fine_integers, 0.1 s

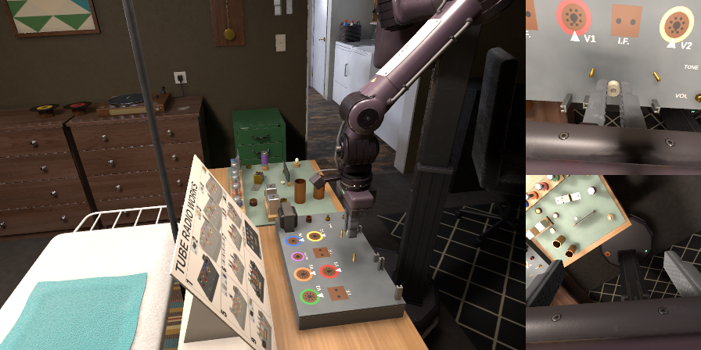R 435 88 574, 0 0 -100, 0 -100 0, 110. L 103 603 116, 0 0 -100, 46 -89 0, 13. Base. Camera 41 1250 595, 35 -81 -46, -93 -37 -5
43530,8792,57437,31393,13,-7,11000,10315,60312,11581,30507,7365,-89,1307,0,0,0

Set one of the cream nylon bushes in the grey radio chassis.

43552,8771,57393,31395,24,-16,11000,8787,62462,10534,30480,7661,-28,0,13,16,0
